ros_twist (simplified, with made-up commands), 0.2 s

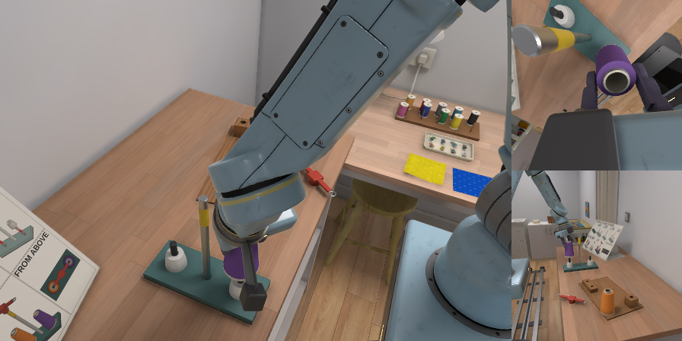R 429 166 154, 26 -21 -94, -63 -77 0, 45. Camera 279 464 587, 28 -70 -65, -91 -41 6

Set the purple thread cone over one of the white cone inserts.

twist: {linear: {x: 0.000, y: 0.000, z: -0.068}, angular: {x: 0.00, y: 0.00, z: 0.00}}
gripper: {position: 0.041}
